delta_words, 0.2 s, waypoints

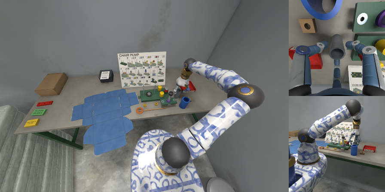R 284 597 531, 0 100 1, -92 0 39, 51, tips 0 -33 146, 29 17 147, -29 17 147. Base. Head -10 51. Camera 678, 0 78 62, 100 0 0

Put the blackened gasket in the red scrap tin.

R open 7t500497500i504502500m498501500 B500500500 E499499
